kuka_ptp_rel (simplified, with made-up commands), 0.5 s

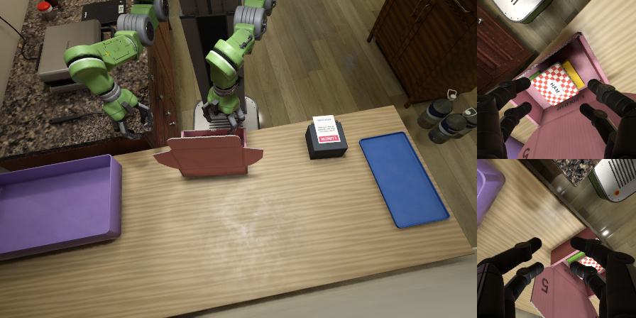R joints 8 -3 92 32 122 158 -34, 542 -219 194, 9 16 -98, -79 61 2, 35, tips 19 -26 146, 18 26 147, -18 26 147, -18 -26 147. L joints -16 -2 90 31 124 151 8, 526 47 176, 4 -12 -99, 61 79 -7, 71, tips 18 47 147, 18 -41 147, -18 -42 147, -18 41 147. Torso joints 726. Base. Camera 1013 109 897, -43 -2 -90, 4 100 -4

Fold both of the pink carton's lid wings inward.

R: PTP_REL {A1 -5.82, A2 23.62, A3 -11.26, A4 -15.75, A5 1.26, A6 0.94, A7 -25.18}
R: GRIP(36.0)
L: PTP_REL {A1 11.98, A2 14.20, A3 0.49, A4 -17.11, A5 4.42, A6 1.41, A7 -46.59}
L: GRIP(39.1)
L: SET_thumb({thumb_x 0.0, thumb_y -16.6, thumb_z 0.0})
L: SET_index({index_x 0.0, index_y 10.5, index_z 0.1})
L: SET_middle({middle_x 0.0, middle_y 11.6, middle_z 0.1})
L: SET_ring({ring_x 0.0, ring_y -10.3, ring_z 0.1})
